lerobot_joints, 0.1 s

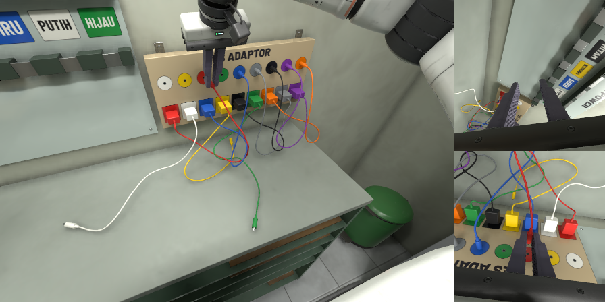R joints 112 30 -95 76 88 -85 48, 632 -183 278, 42 -3 -91, 4 100 -1, 11. L joints -27 53 39 121 -72 37 84, 488 360 246, 86 -50 -12, 37 45 81, 40. Torso joints 372. Base. Head -22 43. Camera 147 -31 496, 68 -27 -68, -38 -93 0
{"right_j1.pos": 112.4, "right_j2.pos": 29.5, "right_j3.pos": -94.9, "right_j4.pos": 75.6, "right_j5.pos": 88.3, "right_j6.pos": -84.9, "right_j7.pos": 48.3, "right_grip.pos": 8, "left_j1.pos": -27.4, "left_j2.pos": 52.5, "left_j3.pos": 39.0, "left_j4.pos": 120.9, "left_j5.pos": -71.7, "left_j6.pos": 37.1, "left_j7.pos": 83.6, "left_grip.pos": 31, "t1.pos": 371.5, "forward.pos": 0.0, "left.pos": 0.0, "turn_left.pos": 0.0, "pan.pos": -22.1, "tilt.pos": 43.1}

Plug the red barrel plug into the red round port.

{"right_j1.pos": 110.4, "right_j2.pos": 27.2, "right_j3.pos": -94.3, "right_j4.pos": 69.8, "right_j5.pos": 87.3, "right_j6.pos": -82.5, "right_j7.pos": 44.5, "right_grip.pos": 0, "left_j1.pos": -27.4, "left_j2.pos": 52.4, "left_j3.pos": 39.1, "left_j4.pos": 120.8, "left_j5.pos": -71.6, "left_j6.pos": 37.1, "left_j7.pos": 83.5, "left_grip.pos": 31, "t1.pos": 371.5, "forward.pos": 0.0, "left.pos": 0.0, "turn_left.pos": 0.0, "pan.pos": -22.0, "tilt.pos": 43.1}
